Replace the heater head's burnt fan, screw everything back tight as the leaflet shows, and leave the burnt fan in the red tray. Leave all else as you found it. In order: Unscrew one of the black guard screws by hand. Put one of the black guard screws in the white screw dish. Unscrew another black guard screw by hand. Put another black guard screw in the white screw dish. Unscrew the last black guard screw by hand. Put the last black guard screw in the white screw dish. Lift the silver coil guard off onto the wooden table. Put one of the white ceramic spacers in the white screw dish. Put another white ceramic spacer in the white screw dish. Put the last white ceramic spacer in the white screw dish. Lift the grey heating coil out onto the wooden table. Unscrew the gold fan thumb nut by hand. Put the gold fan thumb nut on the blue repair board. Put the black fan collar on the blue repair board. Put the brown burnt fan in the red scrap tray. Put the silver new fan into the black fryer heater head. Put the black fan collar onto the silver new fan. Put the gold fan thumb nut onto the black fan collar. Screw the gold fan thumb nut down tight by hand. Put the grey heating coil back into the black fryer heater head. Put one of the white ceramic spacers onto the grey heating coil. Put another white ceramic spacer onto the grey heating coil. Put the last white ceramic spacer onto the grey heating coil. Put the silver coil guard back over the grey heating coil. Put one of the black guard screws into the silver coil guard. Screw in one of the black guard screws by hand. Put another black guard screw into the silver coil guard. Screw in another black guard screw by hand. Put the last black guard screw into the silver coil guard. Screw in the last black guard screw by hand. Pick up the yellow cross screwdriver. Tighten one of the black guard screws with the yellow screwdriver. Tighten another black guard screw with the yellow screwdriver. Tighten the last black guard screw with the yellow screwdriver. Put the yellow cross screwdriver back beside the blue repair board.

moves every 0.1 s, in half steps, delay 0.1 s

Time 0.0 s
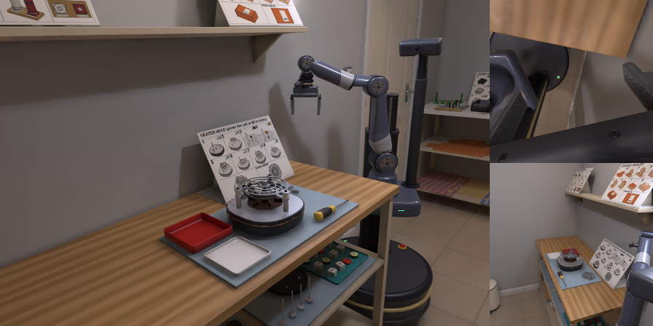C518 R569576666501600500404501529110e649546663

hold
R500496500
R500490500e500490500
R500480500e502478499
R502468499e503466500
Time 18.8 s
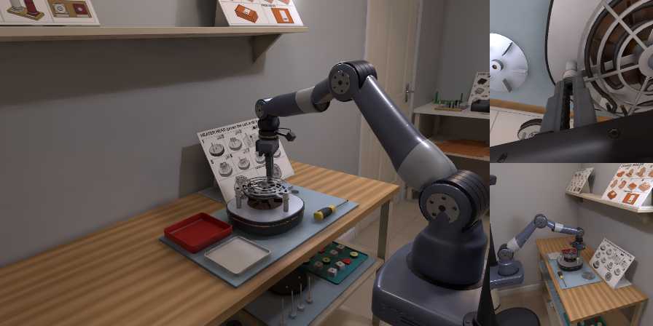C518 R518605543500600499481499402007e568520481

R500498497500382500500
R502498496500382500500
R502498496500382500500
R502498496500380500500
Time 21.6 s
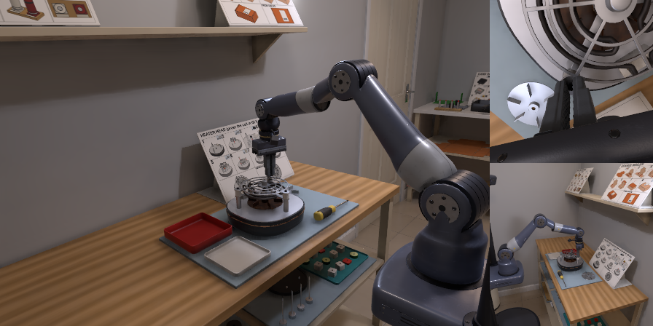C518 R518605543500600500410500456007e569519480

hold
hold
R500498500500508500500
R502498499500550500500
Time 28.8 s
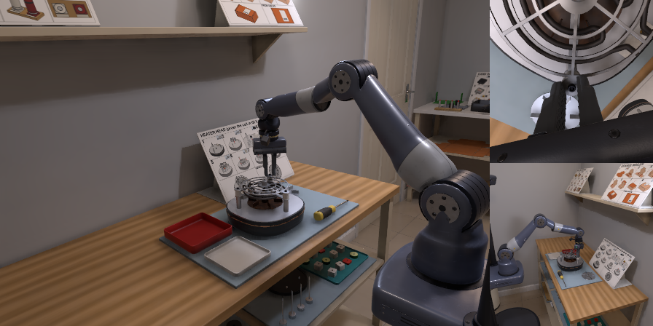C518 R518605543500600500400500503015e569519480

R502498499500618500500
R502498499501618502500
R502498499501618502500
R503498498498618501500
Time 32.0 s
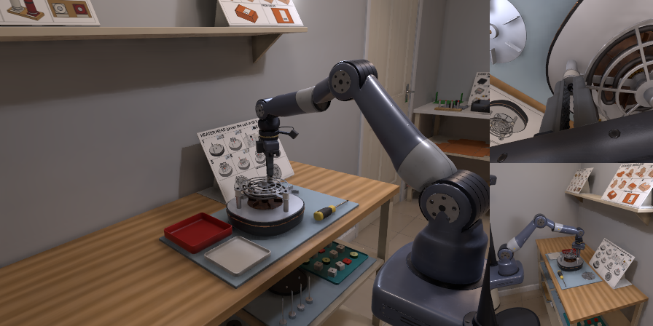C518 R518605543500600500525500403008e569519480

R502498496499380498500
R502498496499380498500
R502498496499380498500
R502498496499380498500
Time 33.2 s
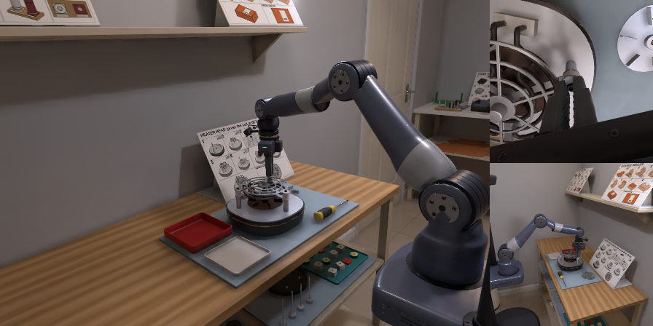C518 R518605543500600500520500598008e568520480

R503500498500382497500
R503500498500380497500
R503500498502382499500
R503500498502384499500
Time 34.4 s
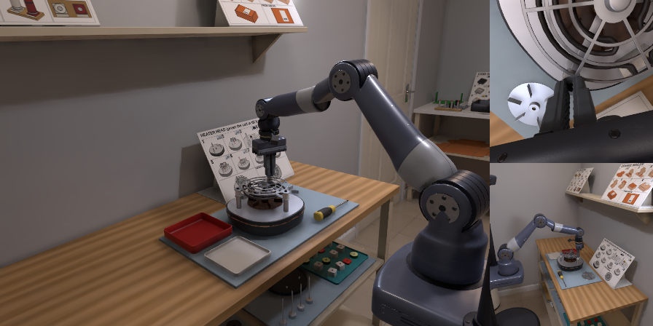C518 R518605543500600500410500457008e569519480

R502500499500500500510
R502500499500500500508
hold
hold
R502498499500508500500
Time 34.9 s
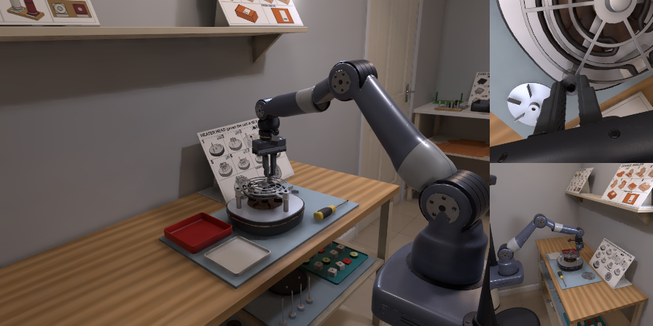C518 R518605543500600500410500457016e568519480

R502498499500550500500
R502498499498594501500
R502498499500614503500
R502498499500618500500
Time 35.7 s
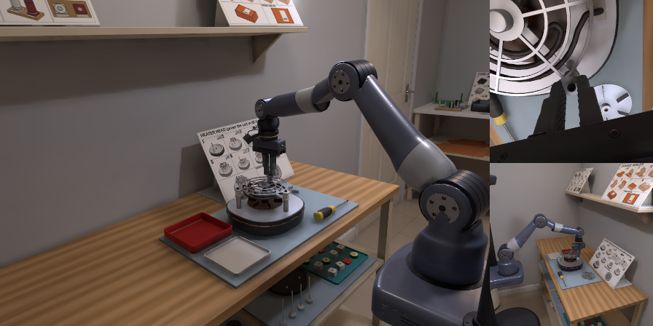C518 R518605543500600500432500573016e568520480

R502498499498618501500
R502498499498618501500
R502500499500618500500
R502498499500618500500
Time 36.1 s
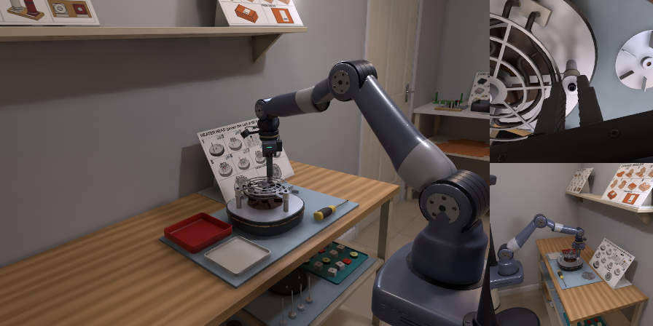C518 R518605543500600500515500599016e568520480

R502498499500618503500
R503498498500616503500
R504498499498618501500
R502498499500618500500
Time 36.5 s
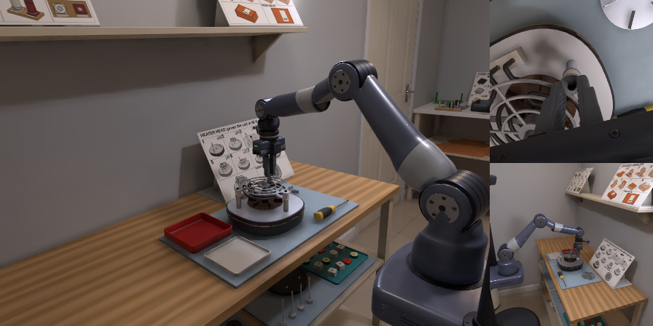C518 R518605543500600500586500550016e568519480

R502498499500618500500
R502498499500618503500
R502500499500618503500
R502498499500618500500
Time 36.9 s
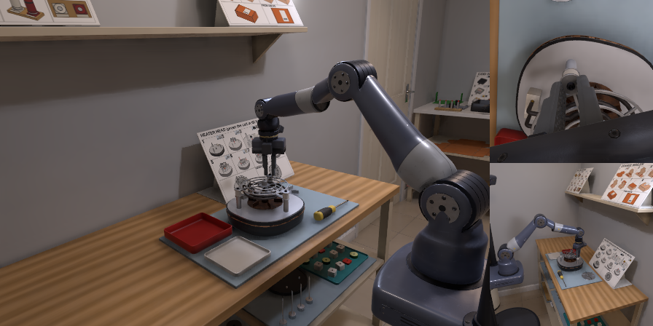C518 R518605543500600500593500464016e568520480

R502498499500616500500
R502498499500616503500
R502498499500618503500
R502498499500618500500
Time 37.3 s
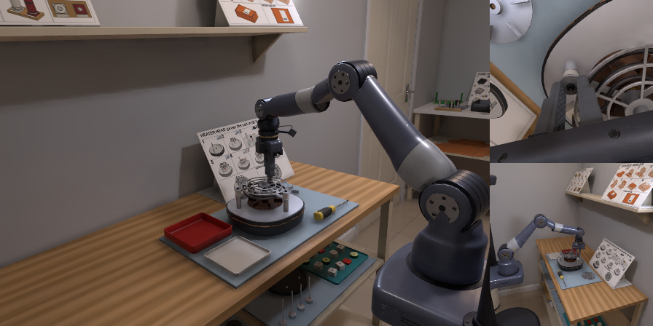C518 R518605543500600500530500405016e568520480

R502498499500618500500
R502498499501610502484
R503498498501568502500
R502498499500524500500
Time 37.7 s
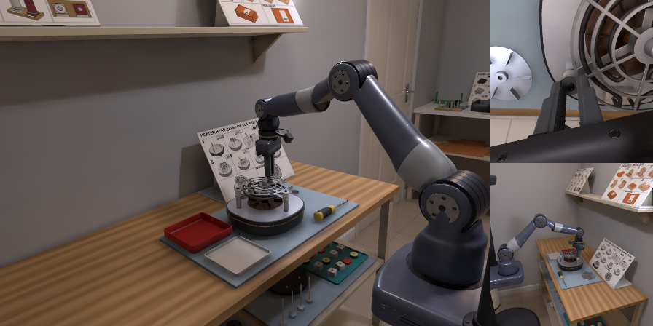C518 R518605543500600500446500416013e568519480

hold
R502498499500490500500
R502498499500448500500
R502498499500406500500
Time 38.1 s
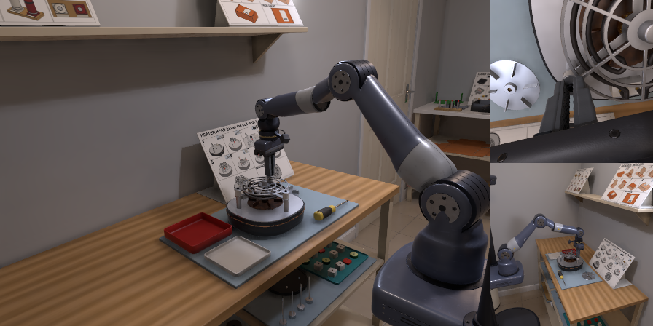C518 R518605543500600500440500420008e568520480

R500498497500386500500
R500498497500382500500
R500498497500382500500
R500500497500382500500
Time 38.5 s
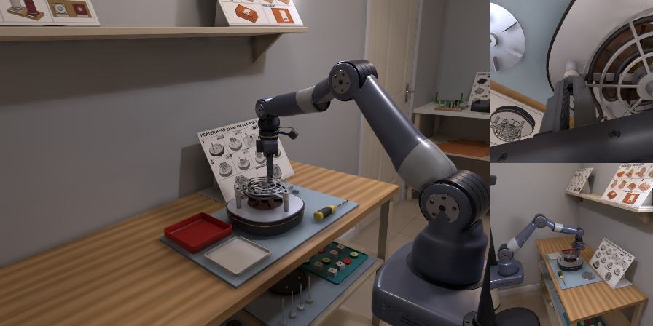C518 R518605543500600500514500401008e568519480

R500500497499380498500
R502500496500380497500
R502500496500382500500
R502500496500382500500
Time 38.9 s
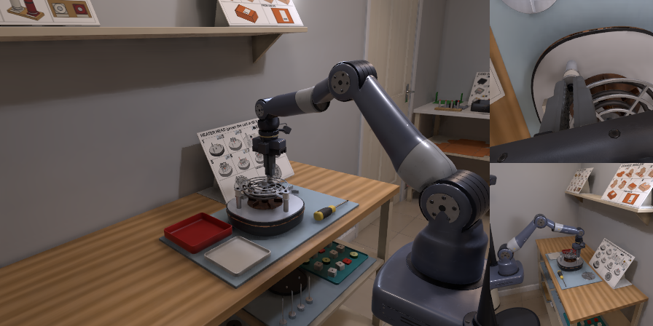C518 R518605543500600500587500450008e568520480

R502500496499384498500
R502500496500382497500
R502500496500382497500
R502500496499382498500
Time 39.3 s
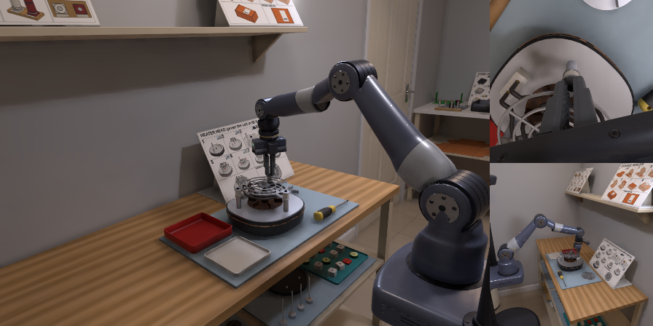C518 R518605543500600500593500536008e568519480

R502500496499382498500
R503500498500382497500
R503500498500382497500
R503500498500382500500
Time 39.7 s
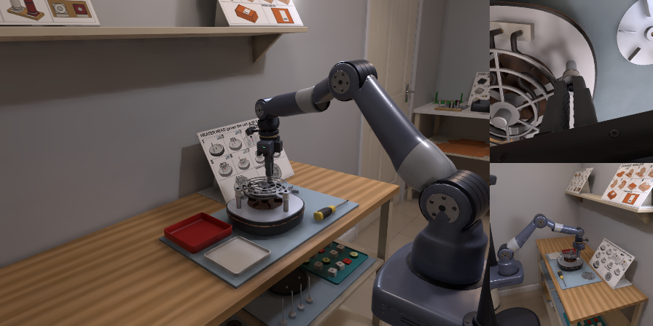C518 R518605543500600500530500595008e568520480

R503500498500384500500
R503500498502382499500
R503500498500382497500
R503500498500382497500
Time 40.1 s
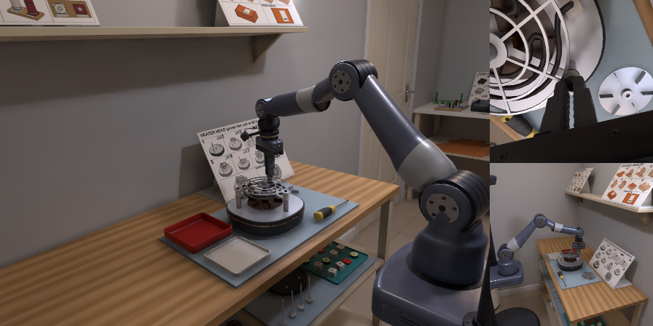C518 R518605543499600500445499583008e569519480

R503500498502382499500
R502500499502382499500
R502500499500382500500
R502500499500392500500
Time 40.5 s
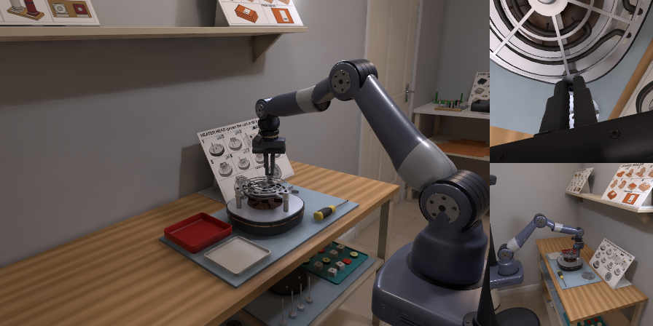C518 R518605543500600500400500508008e568519480

R502500499500432500500
R502500499500476500500
hold
hold
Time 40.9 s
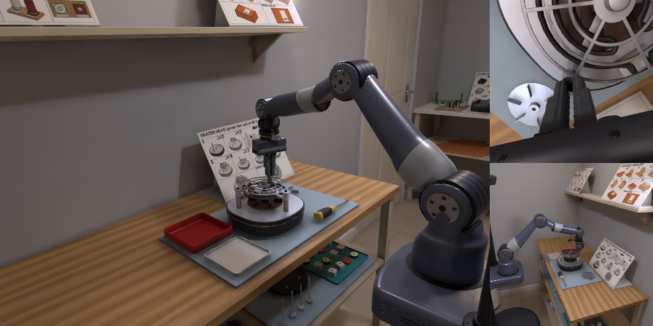C518 R518605543500600500410499457008e569519480

R502500499500500500510
R502500499500500500508
hold
hold
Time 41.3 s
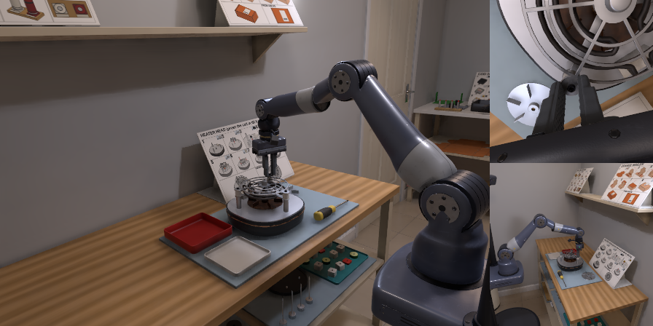C518 R518605543500600500410500457016e569520480

R502498499500508500500
R502498499500550500500
R502498499500594500500
R502498499501612502500
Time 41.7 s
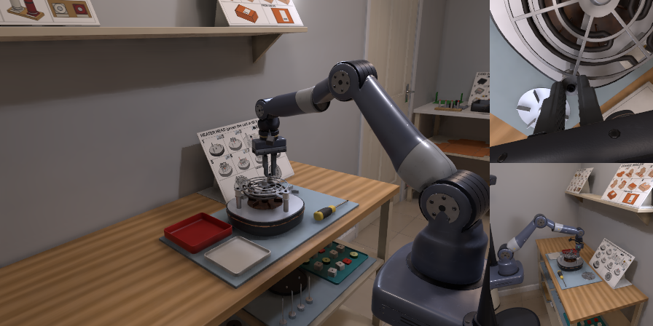C518 R518605543500600500402500481016e568520480

R502498499501616502500
R502498499498616501500
R502498499498616501500
R503500500500616500500
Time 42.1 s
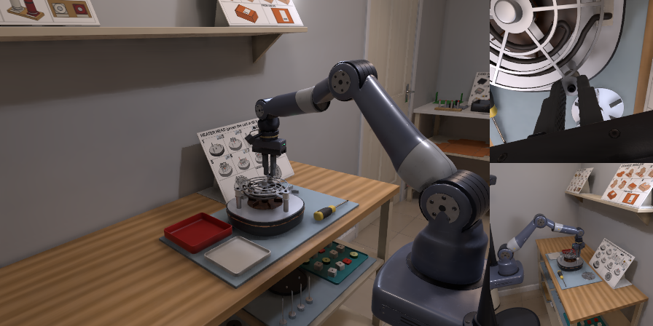C518 R518605543500600500423500564016e568520480

R502498499500616500500
R502498499498616501500
R503498498500616503500
R503500498501618502500
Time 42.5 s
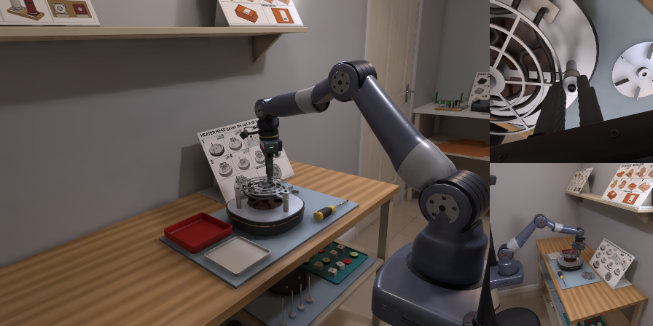C518 R518605543500600500501500600016e568520480

R502498499500616500500
R502498499498616501500
R502498499498618501500
R502498499500616500500
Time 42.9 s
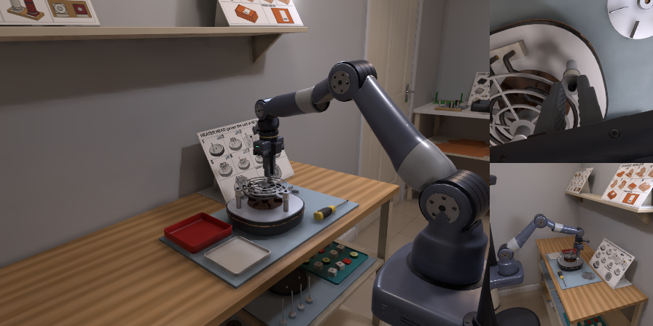C518 R518605543500600500578500563016e568520480

R502500499500608500484
R503500498501568502500
hold
R502498499
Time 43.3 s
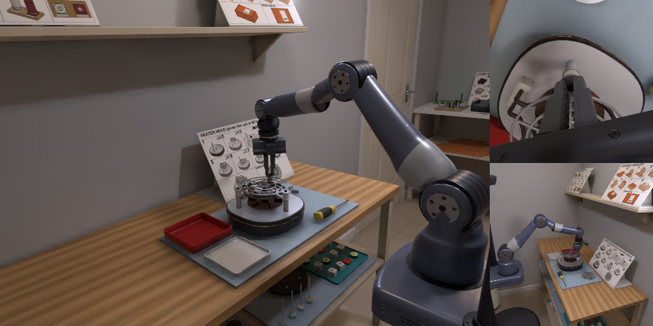C518 R518605543500600500600500504008e568520480

R502498499498492501500
R502498499500450500500
R502498499500406500500
R502496499500388500500
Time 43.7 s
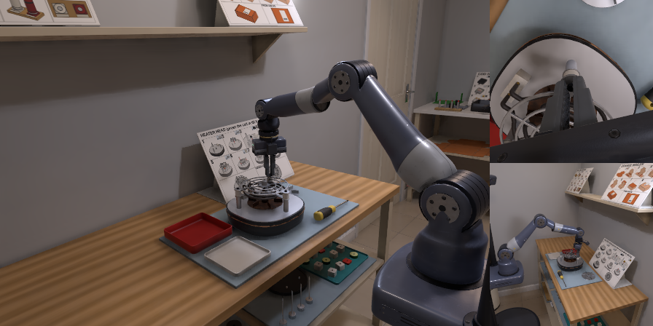C518 R518605543500600500595500530008e568520480

R502496499502386499500
R502496499502384499500
R502496499502384499500
R500494497502384499500
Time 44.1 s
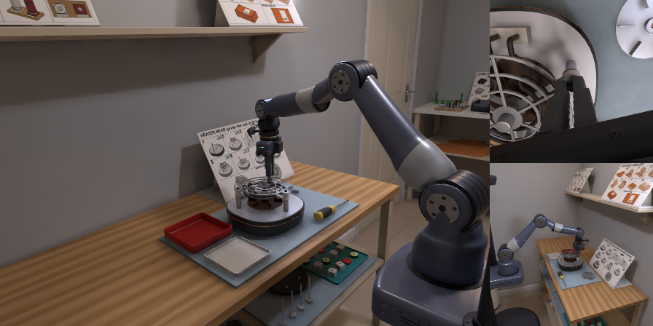C518 R518605543500600500538500593008e568520480

R500494497502384499500
R500494497502382499500
R500494497500384500500
R500494497500382500500
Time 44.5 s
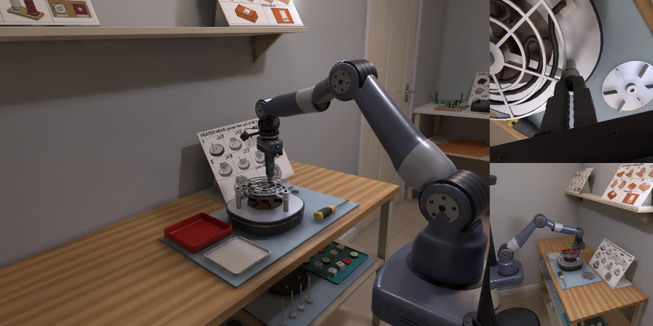C518 R518605543500600501453500588008e568519480

R500494497502382499500
R500496497502384499500
R502498499499384498500
R502498499499384498500
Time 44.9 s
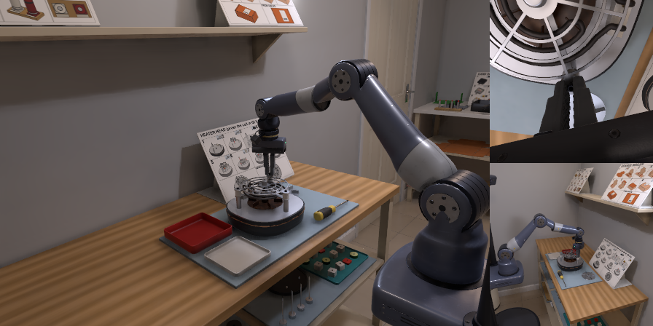C518 R518604543500600500402500519008e569519480

R502498499500392500500
R503498498500432500500
R503498498500478500500
hold
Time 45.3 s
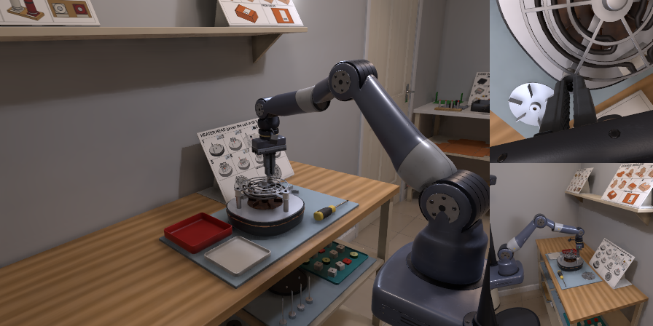C518 R518604543500600500410500457008e568519480

hold
R502492499
R500484497
R500474493500504500500
R496468488501510502500
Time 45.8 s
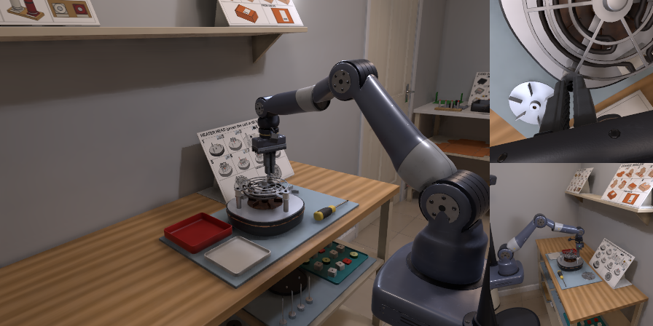C518 R518603543500600500410500457008e569519480

R488470474500524500500
R479474456500540500500
R468480437500558500500
R461490422500572500500
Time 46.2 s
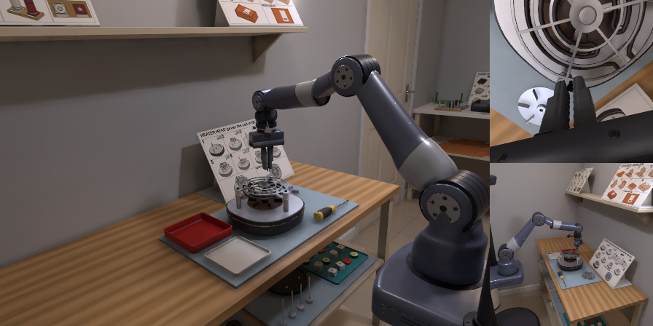C518 R515597537500600500403500474008e569516476

R457498412498580501500
R455502406498586501500
R454506405498588501500
R454510405498588501500
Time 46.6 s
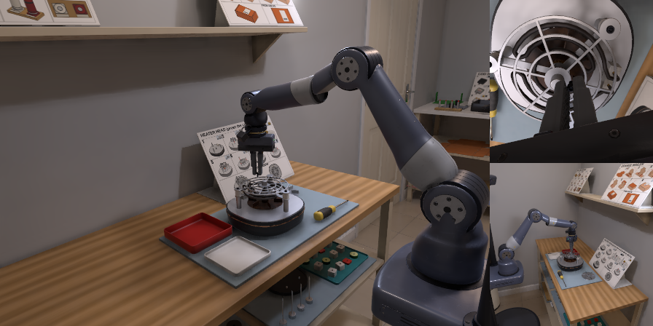C518 R505596519500600500405500532008e566511466

R456516411498588501500
R457524412498588501500
R458536417498588501500
R460544420498586501500
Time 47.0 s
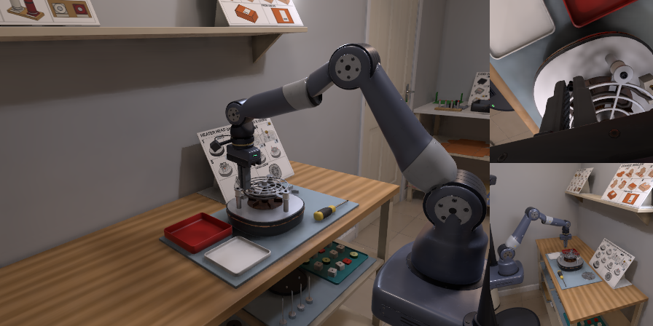C518 R495600499500600500447500584008e562510457

R463554423498586501500
R465562426498588501500
R466564431498588501500
R467562435500584503500
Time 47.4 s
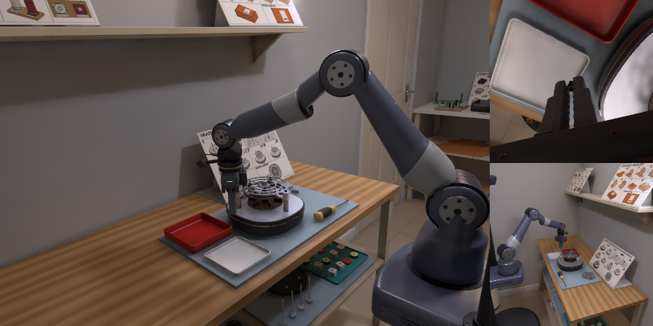C518 R486612481501600500510500600008e555513452

R474556445500572503500
R480548457498560501500
R490534473498544501500
R495522484500528500500
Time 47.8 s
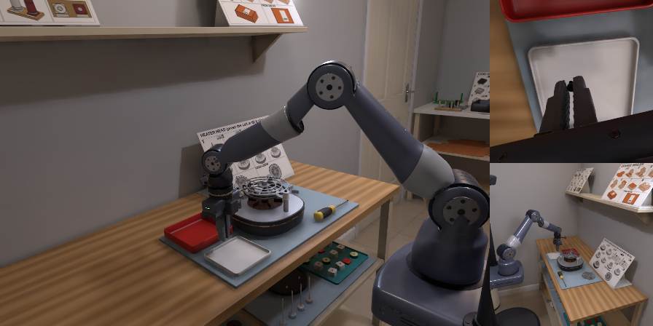C518 R480625469500600500561500580008e547519448

R500508493500514500500
R502502499
hold
hold
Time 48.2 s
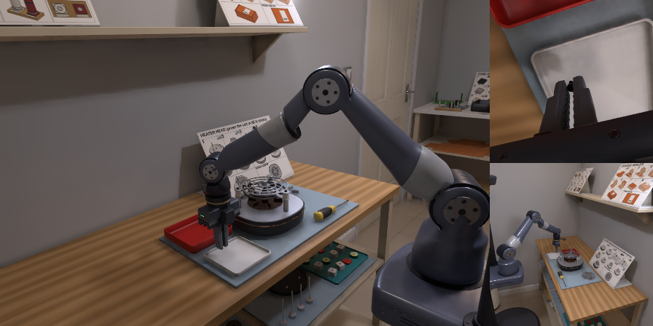C518 R479628467501600500571500570008e545520447

hold
hold
hold
R501498502
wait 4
R501502502
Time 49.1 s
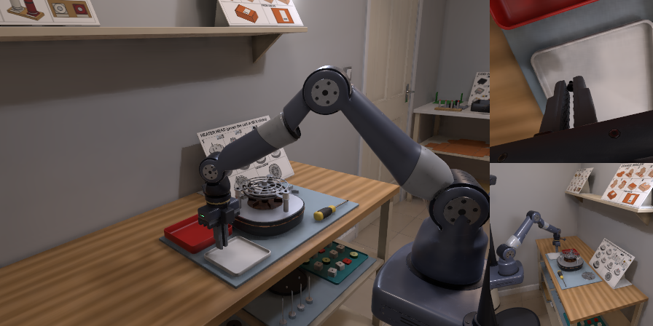C518 R479628467501600500571500571008e545521447

R500506503
R500508503
R500508503
R501508502
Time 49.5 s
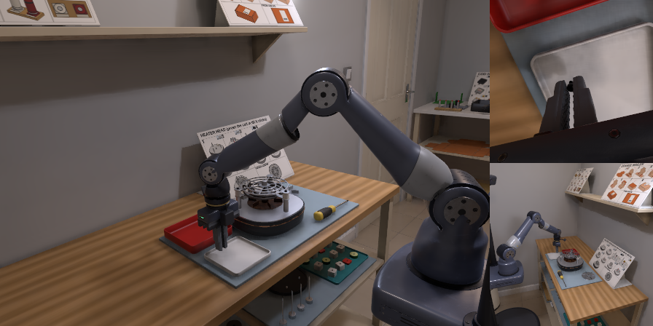C518 R478630468501600500571500571008e544522448

R503508500
R504510499
R504508499
R503506500
